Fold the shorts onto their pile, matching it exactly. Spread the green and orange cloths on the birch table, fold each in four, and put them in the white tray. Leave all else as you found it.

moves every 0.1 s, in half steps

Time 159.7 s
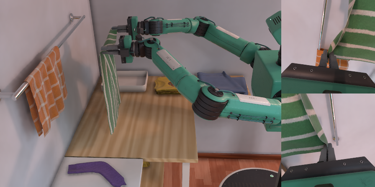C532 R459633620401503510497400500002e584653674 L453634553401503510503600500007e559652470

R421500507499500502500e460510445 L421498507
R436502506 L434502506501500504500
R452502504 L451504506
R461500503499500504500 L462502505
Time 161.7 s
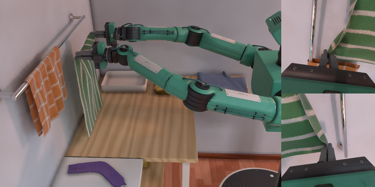C532 R432639623401500510500400500002e571659654 L426640556401500511500600500007e553660494

hold
hold
hold
R504508499 L503510499
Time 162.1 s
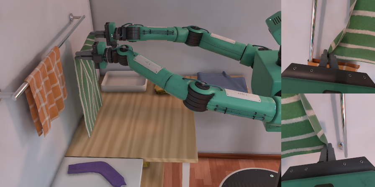C532 R432639623401500510500400500002e570659654 L426640556401500511500600500007e553660494

R504520499 L504520499
R503526499 L503526499
R505526498e496512501 L505526498
R522524497e504508518 L523524496e497508480
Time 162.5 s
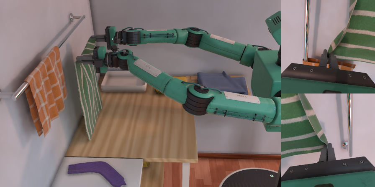C532 R433645623401500510500400500002e570662655 L426646556401500511500600500007e552662492

R539522497499500497500 L541522494499500497500
R549520494499500496500 L550520492499500496500
R549522494500500494500 L549522494499500496500
R544524495500500494500 L544524495499500496500
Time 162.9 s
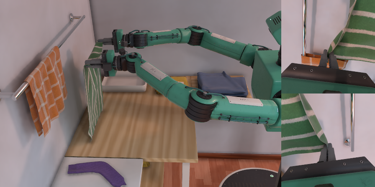C532 R442650622401503511497400500002e574663664 L436651555401503511503600500007e553663482

R544526495500500494500 L544526495500500494500
R550534492498500493500 L551534495500500494500
R554542492498500493500 L556544493498500493500
R555548495498500493500 L556550493498500493500e504514465
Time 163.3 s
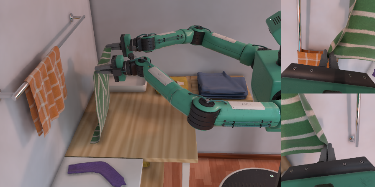C532 R453658621401508510492400501002e578665672 L446659554401508511508600499007e554665473

R555550495500500494500 L553550494498500493500e505512470
R555550495501500492500e518512528 L553550494499500491500e505516470
R556550493499500491500e516510525 L555550495501500492500e504518472
R556550493499500491500 L556550493500500494500
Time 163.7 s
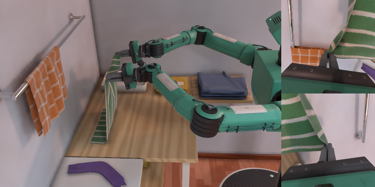C532 R464669619401513510487401502002e583668679 L458670553401513511513599499007e556668465

R556552493499500491500 L556552493498500493500
R553550494498500493500 L555552495499500491500
R553550494498500493500 L553550494499500491500
R556552493499500491500 L556552493499500491500
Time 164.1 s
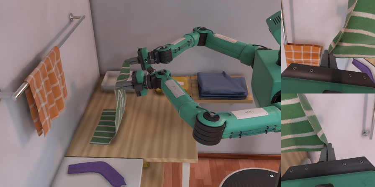C532 R475681618402519510481402502002e586672685 L469682552402519511519598498003e557672460

R558550493500500489500e516510521 L557552491499500491500e507512481
R558552493500500489500e513510516 L558552493499500491500
R558552493500500489500e515514518 L558552493499500491500
R558554493500500489500e512518515 L558554493500500489500
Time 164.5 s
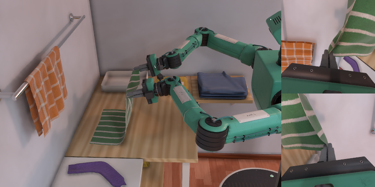C532 R487692617404526510474403503002e590675689 L481693551404525511525597497003e558675455

R555552495499500491500e510518512 L556554493500498489500
R556552493499500491500e510518512 L556552493499498491500
R558554493499500491500e508518507 L557552495499500491500
R558554493500500489500 L558554493500500489500
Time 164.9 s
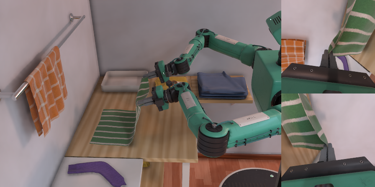C532 R499704616406532510468405503002e593679693 L493705549406532510532595497003e559679452

R558550493500500489500 L558552493500500489500
R553548494500500489500 L553548494497500490500
R549548494499500491500 L549548494497500490500
R547546494499500491500 L547546494499500491500
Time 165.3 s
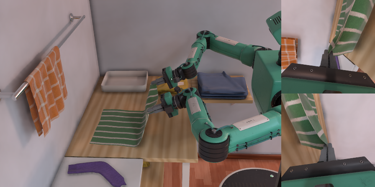C532 R510714615408539509461408504002e595683695 L504715548408539510539592496003e560683450

R550546492500500489500 L547546494499500491500
R549544494500500489500e505514504 L549546494499500491500
R547546494499500491500e502512505 L549544494500500489500e501514498
R546546496499500491500e505514504 L549546494500500489500
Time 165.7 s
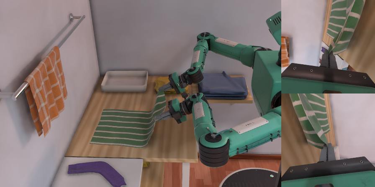C532 R520724614411545509455411504002e596686696 L514725547411545510545589496003e560688449

R549544494499500491500 L546544496499500491500
R549546494500500489500 L548548496499500491500
R547546494500500489500 L547544494499500491500
R543542494499500491500 L543542494499500491500
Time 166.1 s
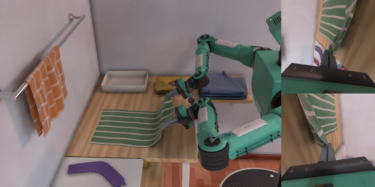C532 R530734613415551508449414505002e597690697 L524735546415551509551586495003e560693449

R540538495499502491500 L540540495499500491500
R538536495499500491500 L537536497499500491500
R538538495499500491500e501512498 L538536495499500491500e501516504
R537536497499500491500 L538536495499500491500e501514504
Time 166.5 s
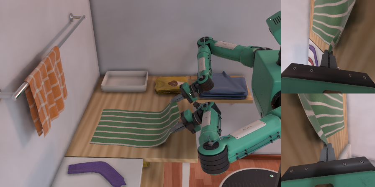C532 R538742612418556508444417506002e598694697 L531743545418556509556583494003e561697450

R538536495499500491500 L538538495499500491500
R538538495499500491500 L537538497499500491500
R536536494499500491500 L536536496499500491500
R531532496501500492500 L531532496498500493500
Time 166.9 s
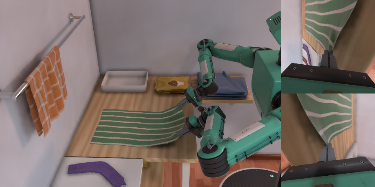C532 R545750611422562508439421506002e598698697 L539751545422562508561579493003e561702450

R524526498500500494500 L525526496500500494500
R522524497500500494500 L522524497500500494500
R522524497498500493500 L520524497498500493500
R523524496498500493500 L522522497498500493500
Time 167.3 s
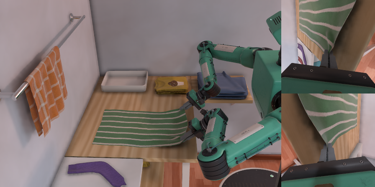C532 R549756611425565508435424507002e599701697 L543757544425565508565576493003e561705451

R522522497500500494500e497504497 L522522497500500494500
R518516496 L520518497
R516510497 L516512497
R516508497 L514508497
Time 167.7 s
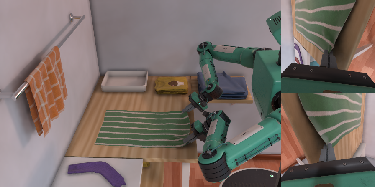C532 R553759610426567508433426506002e598702696 L547760544426567508566574493003e562708451

R515508499 L514508497
L510504497e498496506
R504500499 L504500499e498496506
hold
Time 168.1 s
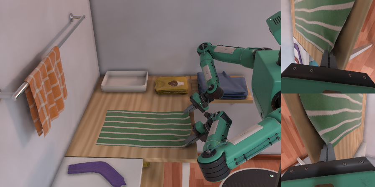C532 R555760610426567508433426507002e599703696 L548761544426567508566574493003e562708452

hold
R503496499499500497520 L503494499499500497519
R504492499499500496522 L504492499499500496521
R504490499500500494500 L506492500500500494500
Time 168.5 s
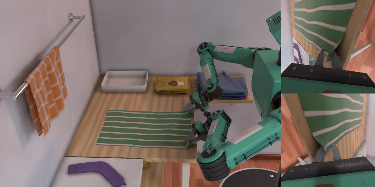C532 R555759610428568508432427507024e599703696 L548760544427568508568573493023e562708451

R507492498499500491500 L509494499499500491500
R512488496497500486500 L511488498499500485500
R518484496498500482500 L518484498499500480500
R522482497499500478500 L522482497497500478500
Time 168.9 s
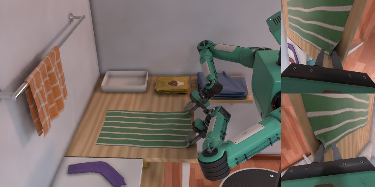C532 R558757610435576507424435508024e599700697 L551758543436576507576565492024e562706451

R524482498497500478500 L525484496497500478503
R522482497497500478503 L523484496497500478500
R520482497497500478507 L520482497497500480507
R510472497499500480500 L509472499497500480500
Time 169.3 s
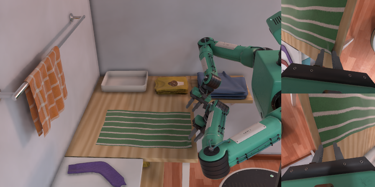C532 R562753609449586505415448509031e599695698 L555754543449586505585552491024e561703450

R498462499499500480503e497464501 L497462501498500482511
R491456501498500482500e498460499 L491458501498500482500
R489456500498500482505e497462501 L490456498498500482504
R491458501498500482500 L490456498498500482500
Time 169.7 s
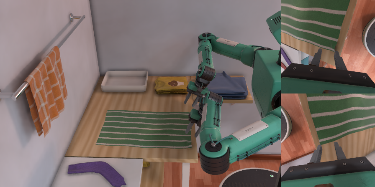C532 R560745610460592504409460509039e599687698 L553746543461592504591540490039e561696449

R485456501497500484500 L487456502499500485500
R464468506499500485500 L464468504499500485500
R442482509499500485503 L438482505498500487503e497480501
R428490510498500487500 L425490507498500487500e495486509
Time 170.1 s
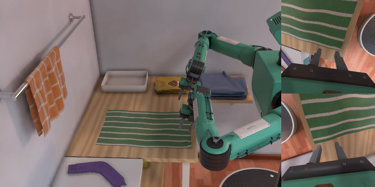C532 R550739611471596503405471510042e597683697 L543740544471596503595529490042e561692449

R426490511498500489500 L423488506498500487500
R428488512498500489500 L427488508498500487500
R428488512498500487504 L425486507498500489504
R426488511498500487500 L426486505498500489500
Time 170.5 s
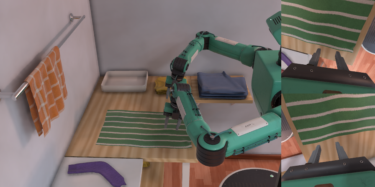C532 R534737614481598502402481510046e593683693 L527738546481598502598519490046e559690453

R426490511498500487500e465492466 L426486505500500487500
R428490510500500489500 L425486507500500487500
R428488510500500489504 L425486507500500489504
R428488512498500489500 L427488508498500489500
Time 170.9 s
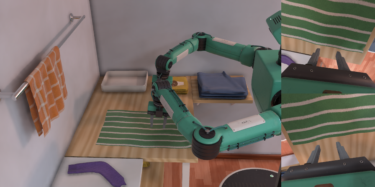C532 R518735616491600501401491510050e586681686 L511736547491600501599509490050e556689460

R428488512498500487500 L425486507498500489500
R428488510498500487500 L425486507498500487500
R433488510500500489500 L432488505500500489500
R459492506 L458492504500500494500
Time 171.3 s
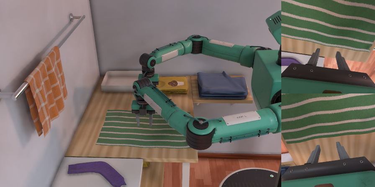C532 R503734619500600500401500510050e578681676 L496733548500600501599500489050e552687472

R487496502500500500500 L487494500500500500503
L504496499499500502500
hold
R503498499
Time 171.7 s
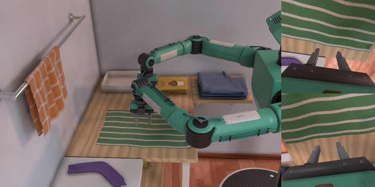C532 R503733619500600500400500510050e577681675 L495733548500600500599500489053e552687474

hold
hold
hold
R501530498e495510492 L503530499e501510503
R497564497e493528491 L501566496
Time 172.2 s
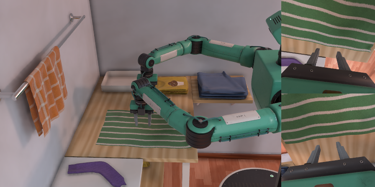C532 R502735619499600500400499510050e577682675 L496735548500600500599500489053e552688473

R497582497e491536490 L501584496
R498580495 L501580496
R498578495 L506580496
R498574495 L505574498
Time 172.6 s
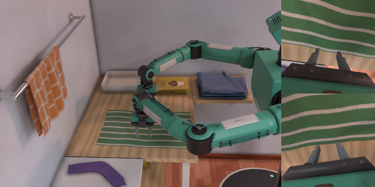C532 R501753618500600500400500510050e576690673 L496753548500600500599500489053e552696473

R499556497 L503556499
R501534498 L503534499
R503522499 L503522499
R504518499 L503520499
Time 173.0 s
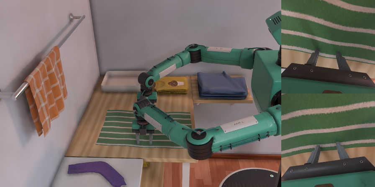C532 R501762618500600500400500510050e576695672 L496763548500600500599500489053e553701473

R502512501 L501512498
hold
L500502500500500500497
L502502501500500500496
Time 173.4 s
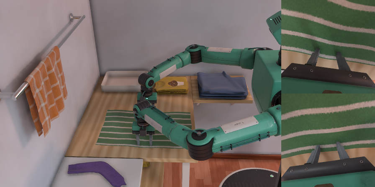C532 R501763618499600500400499510050e576695672 L496764547500600500599500489050e553702473

hold
L502502501500500500503
hold
hold
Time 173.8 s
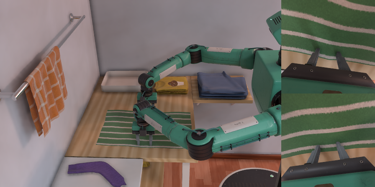C532 R501763618499600500400499510050e576695672 L496764548500600500599500490052e553702474

R502506501500500500490 L502502501500500500490
R502506501500500500490
hold
R502506501500500500503
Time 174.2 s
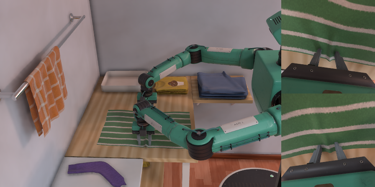C532 R501763618499600500400499510040e576695672 L496764548500600500599500490042e553702474

R502506501500500500492 L501502498500500500490
R504504499501500498490 L501502498500500500490
hold
R502504501
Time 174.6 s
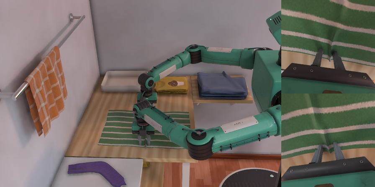C532 R501763618500600500400500510033e576695671 L496764548500600500599500490032e553702474

R502504501500500500490 L503502499500500500492
R502504501500500500490
hold
hold
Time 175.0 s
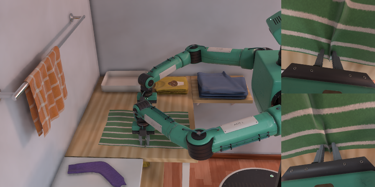C532 R501763618500600500400500510023e576695672 L496764548500600500599500490024e553702474

R504504499500500500492 L503502499500500500490
L503502499500500500490
hold
R502502501500500500492 L502502501500500500493
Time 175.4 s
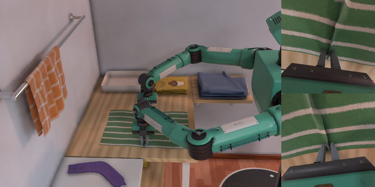C532 R501763618499600500400499510016e576695672 L496764548500600500599500490015e553702474

R502502501500500500492
R503502499498500499495 L502500501502500501495
hold
L501500498500500500500
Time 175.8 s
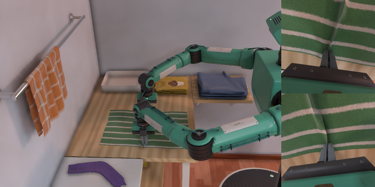C532 R501763618499600500400499510003e576695672 L496764548500600500599500490002e553702473

hold
hold
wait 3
R504490501 L502490501
R504480499501498498500 L500478500500498500500
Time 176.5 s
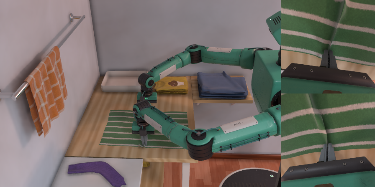C532 R501763618500600500400500510003e576695672 L496764548500600500599500490002e553702473

R504472499 L501470498e497482503
R504466499502498501500 L503464499499498502500
R504446501501498504500e501472504 L503446499501498504500
R502426501501500509500e505460510 L503426499502500507500
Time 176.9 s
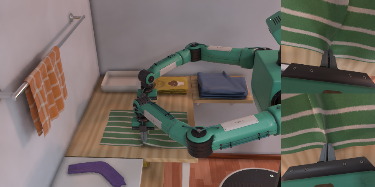C532 R501755618499600500400499508003e576691673 L496756548499600500600501491002e553697472

R503414499501500509500 L503416499501500509500
R503414499501500509500 L503416499501500509500
R503416499501500509500 L503416499501500509500
R503418499501500509500 L503416499501500509500e500458494
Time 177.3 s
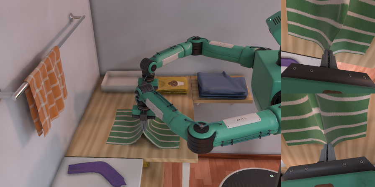C532 R501738618492600501401492508003e578683676 L496738547492600501599508491002e553689470

R503416499501500509500 L503416499501500509500e501456496
R502416501500500511500e506458502 L503418499500500511500e501458496
R500426500500498511500 L503426499500498511500
R496434499502498511500 L503434499500498513500
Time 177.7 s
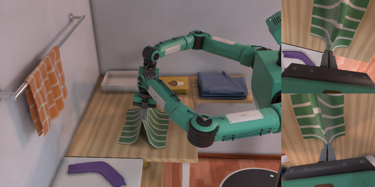C532 R501721618485599501402485508003e580674678 L496722547485599501599515492002e553680468

R494442498502498513500 L503440497502498513500
R494440498502496513500 L503440497502496513500
R496438499500496513500 L503438497502496513500
R492442497500496513500 L504444499500494511500
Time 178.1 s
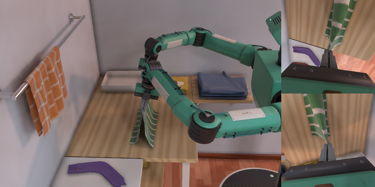C532 R500709618476597501403476505003e581670678 L496709547475597501597525494002e554675466

R473460492500484511500 L511460500501484509500
R453480483499472508500 L520480503499472508500
R444492479498466506500e476502466 L523492502498466506500e498484510
R442494479497464508500 L525494503498466506500
